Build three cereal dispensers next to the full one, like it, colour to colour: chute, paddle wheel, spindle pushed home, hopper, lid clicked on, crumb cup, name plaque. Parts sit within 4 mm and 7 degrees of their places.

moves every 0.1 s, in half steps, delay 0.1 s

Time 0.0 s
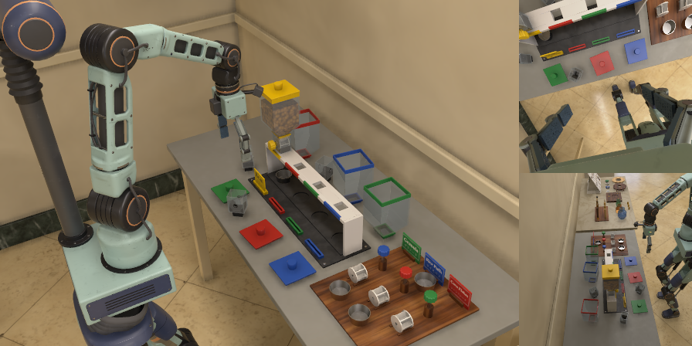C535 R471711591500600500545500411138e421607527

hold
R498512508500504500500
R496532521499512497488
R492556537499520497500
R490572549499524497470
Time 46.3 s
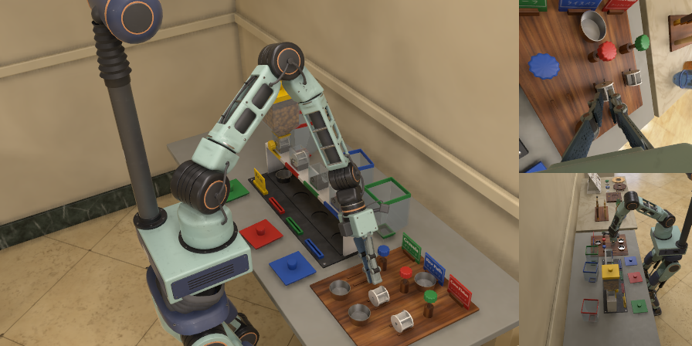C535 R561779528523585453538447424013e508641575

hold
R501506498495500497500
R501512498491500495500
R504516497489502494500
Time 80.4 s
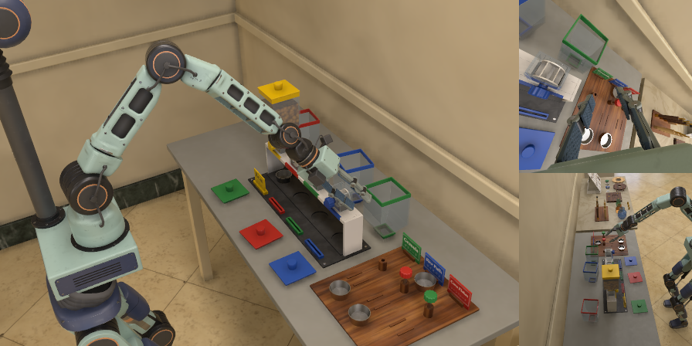C535 R555741561564576496573437472050e443631559

R517530475472482510500
R515530476471482512500
R514528478473482513500
R515528476473482513500
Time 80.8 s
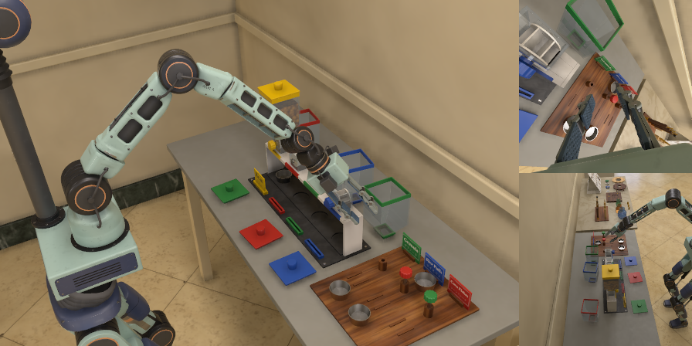C535 R558748556558580488580441496050e449637557

R515530476471482512500
R514530478471482512500
R514528478474482511500
R515528476473482513500
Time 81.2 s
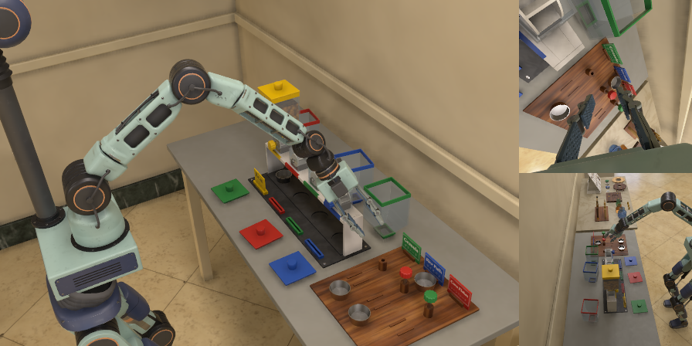C535 R561754551553582478585450519050e455644556

R517528477473482513500
R517528480473480513500
R518528478471480512500
R519528476471482512500
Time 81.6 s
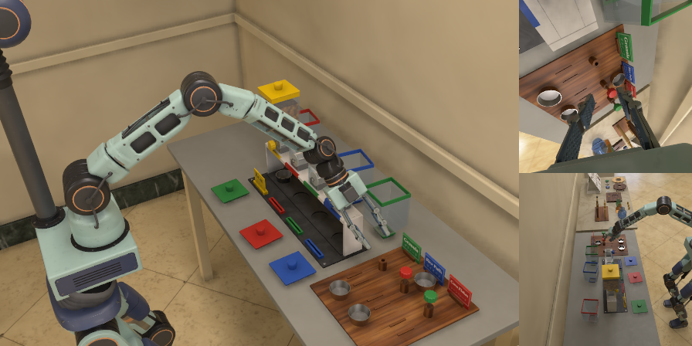C535 R565761546549581468584466541050e461652556

R523528478471484512500
R525526477471484512500
R527526478472482510506
R533526479471482508500
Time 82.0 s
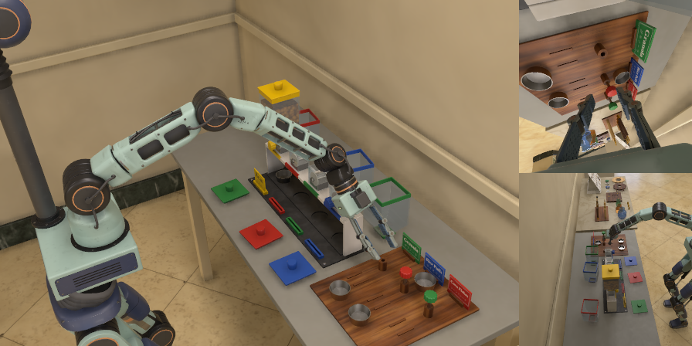C535 R571767541546578457580484557051e466664557

R537524481471486508500
R532520487478488507500
R523514490485492503500
R512504495491496500500
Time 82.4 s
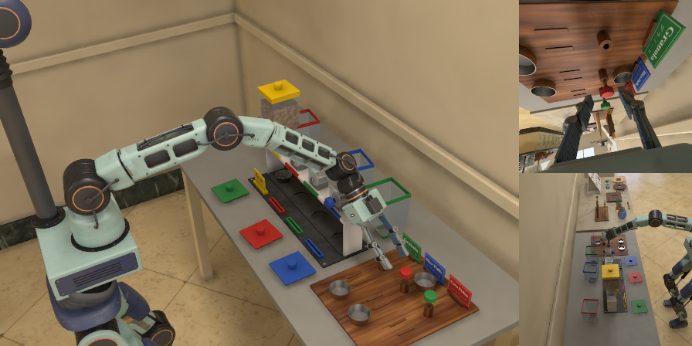C535 R577771537546572448575499566056e470678558

hold
hold
hold
R506510492
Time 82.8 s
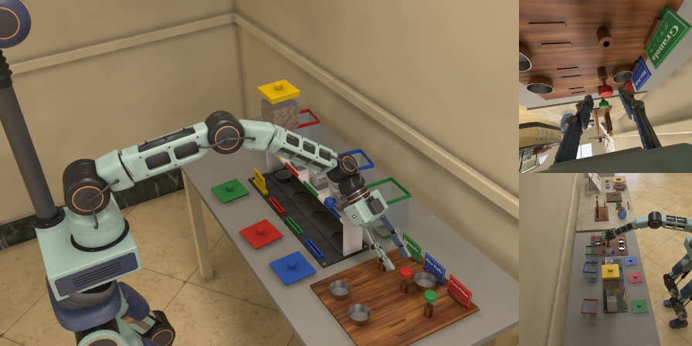C535 R578771537547571447575500566056e470679558

R512520486502500501500
R514528482
R516524482
R516522483
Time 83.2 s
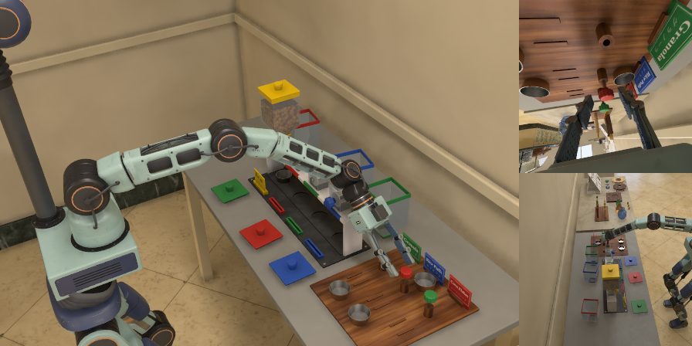C535 R581776534546572448575500566056e472685555

R512518486
R506510492501500498500
hold
hold
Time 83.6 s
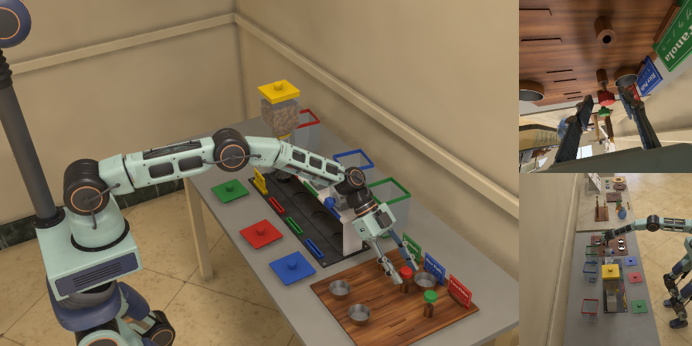C535 R582779532547572448575499566056e472689554

R500498500500500500463
R500500500
hold
hold
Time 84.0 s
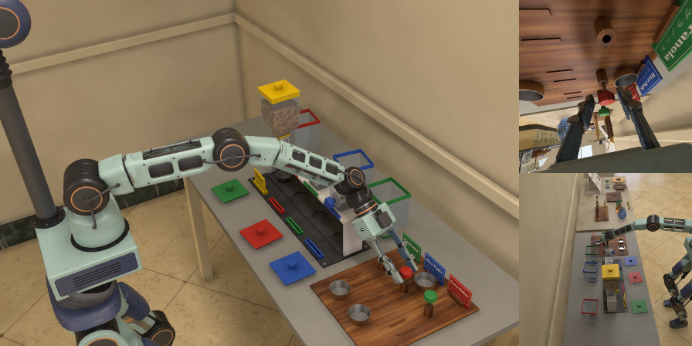C535 R582779532547572448575499566038e472689554

hold
hold
hold
hold
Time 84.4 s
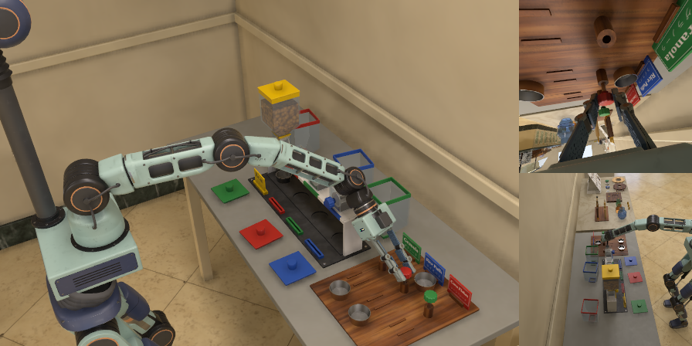C535 R582779532547572448575499566029e472689554

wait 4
R502500501
hold
R502500501
hold
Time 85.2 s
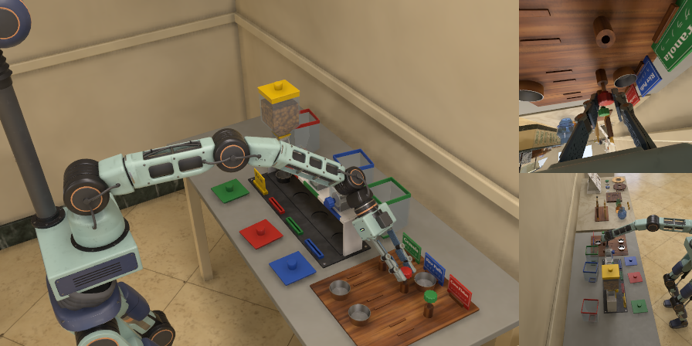C535 R582779532547572448575499566029e473690554

hold
R500478500
R500456500
R497442505503500499500
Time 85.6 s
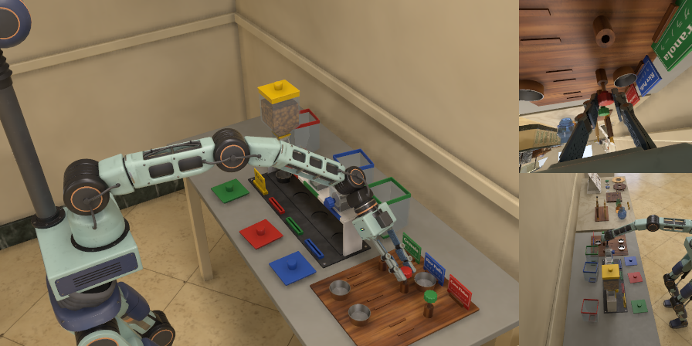C535 R582776532546572448575499566029e472686554

R491442509507500499500
R478446525519500499500
R464448538530502500500
R456448545534504500500
